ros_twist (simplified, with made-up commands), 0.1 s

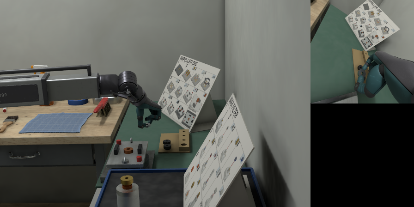R 711 -253 1004, 1 -1 -100, 95 31 1, 4, tips 18 30 104, 19 63 104, 7 34 79, -8 29 71, -17 31 64. Base. Camera -135 -1651 1573, 51 81 -28, 84 -54 -4

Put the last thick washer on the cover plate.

twist: {linear: {x: -0.197, y: -0.059, z: -0.009}, angular: {x: 0.00, y: 0.00, z: 0.00}}
gripper: {position: 0.001}
thumb: {thumb_x: 0.000, thumb_y: 0.000, thumb_z: 0.000}
index: {index_x: 0.000, index_y: 0.000, index_z: 0.000}
middle: {middle_x: 0.000, middle_y: 0.000, middle_z: 0.000}
ring: {ring_x: 0.000, ring_y: 0.000, ring_z: 0.000}
little: {little_x: 0.000, little_y: 0.000, little_z: 0.000}
cmd_vel: {linear: {x: 0.000, y: 0.000}, angular: {z: 0.00}}
